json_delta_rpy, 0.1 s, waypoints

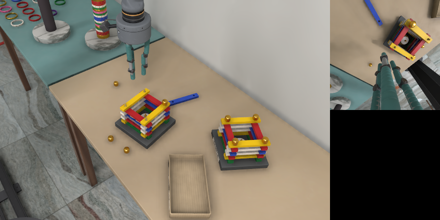R 668 34 152, 1 1 -100, -8 -100 -1, 33. Camera 256 -592 760, 45 51 -73, 78 -63 4

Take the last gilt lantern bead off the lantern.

{"arm": {"position": {"x": 4.3, "y": -54.3, "z": 0.8}, "rotation": {"roll": -0.2, "pitch": 0.3, "yaw": 0.0}}}
